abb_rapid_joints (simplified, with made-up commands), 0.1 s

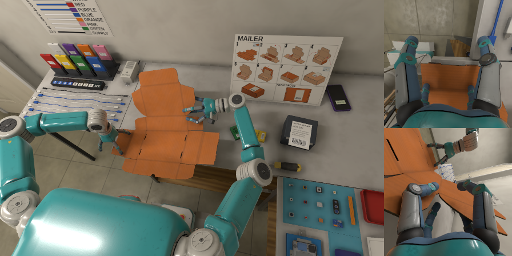R joints 60 35 -32 59 133 -81 -18, 556 -105 899, -19 97 -16, 86 24 45, 50, tips 0 -32 123, 32 0 123, 0 32 123, -31 0 123. L joints 80 62 -78 117 84 -87 -61, 415 247 780, -1 13 -99, 69 72 9, 126, tips 0 73 123, 73 0 123, 0 -71 124, -77 0 121. Torso joints 312. Base. Camera 93 -316 1653, 44 20 -87, 20 -97 -13
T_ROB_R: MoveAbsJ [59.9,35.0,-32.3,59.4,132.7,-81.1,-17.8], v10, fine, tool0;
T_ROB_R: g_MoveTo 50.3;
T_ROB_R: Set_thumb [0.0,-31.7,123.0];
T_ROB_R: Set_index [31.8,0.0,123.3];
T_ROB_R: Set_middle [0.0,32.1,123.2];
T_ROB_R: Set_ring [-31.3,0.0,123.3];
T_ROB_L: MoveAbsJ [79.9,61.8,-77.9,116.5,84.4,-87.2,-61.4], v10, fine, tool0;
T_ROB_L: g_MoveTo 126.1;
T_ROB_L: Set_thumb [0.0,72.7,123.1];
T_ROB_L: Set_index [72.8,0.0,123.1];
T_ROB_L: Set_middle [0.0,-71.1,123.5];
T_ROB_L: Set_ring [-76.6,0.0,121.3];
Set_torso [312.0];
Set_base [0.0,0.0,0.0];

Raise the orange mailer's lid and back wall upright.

T_ROB_R: MoveAbsJ [59.9,34.9,-32.2,60.2,132.2,-81.8,-19.4], v60, fine, tool0;
T_ROB_R: g_MoveTo 33.4;
T_ROB_R: Set_thumb [0.0,-31.7,123.3];
T_ROB_R: Set_index [31.6,0.0,123.6];
T_ROB_R: Set_middle [0.0,25.1,122.3];
T_ROB_R: Set_ring [-31.7,0.0,123.4];
T_ROB_L: MoveAbsJ [79.8,59.9,-79.9,115.9,82.1,-88.5,-58.2], v80, fine, tool0;
T_ROB_L: Set_middle [0.0,-69.1,124.6];
T_ROB_L: Set_ring [-62.1,0.0,126.4];
Set_base [0.1,0.0,0.0];
